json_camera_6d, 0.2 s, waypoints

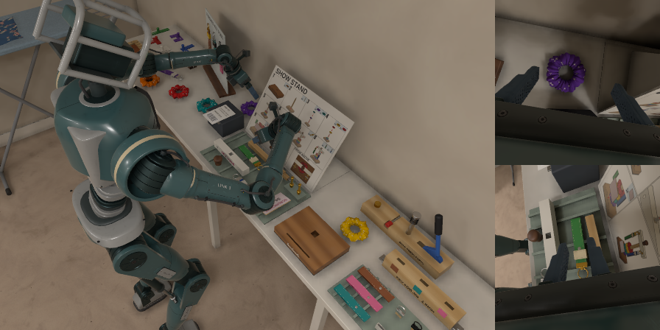R 45 -97 1508, -44 17 88, 82 -34 47, 29. L 5 -314 1720, 45 50 73, 49 55 -68, 110. Base. Camera 1932, -1 -69 -72
{"right": {"position": [0.045, -0.097, 1.508], "rotation": [-0.379, -0.925, -0.006, 0.816, -0.337, 0.469], "gripper": 0.029}, "left": {"position": [0.005, -0.314, 1.720], "rotation": [0.745, -0.667, -0.003, 0.488, 0.548, -0.679], "gripper": 0.110}, "base": [0.000, 0.000, 0.000]}

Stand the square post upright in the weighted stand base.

{"right": {"position": [0.047, -0.096, 1.542], "rotation": [-0.487, -0.870, 0.078, 0.808, -0.415, 0.418], "gripper": 0.029}, "left": {"position": [0.009, -0.294, 1.745], "rotation": [0.730, -0.683, 0.008, 0.557, 0.588, -0.586], "gripper": 0.110}, "base": [0.000, 0.000, 0.000]}
